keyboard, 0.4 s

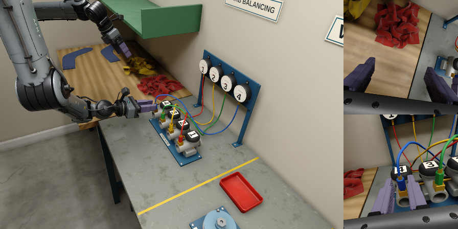R -65 565 765, 86 20 46, 47 -1 -88, 27. L -218 437 1017, 44 89 12, 57 -18 -80, 94. Base. Camera 1506, 3 63 78, 100 -4 0

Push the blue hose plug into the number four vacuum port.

R> a39 r14 s19 k5 q3 j11 z29
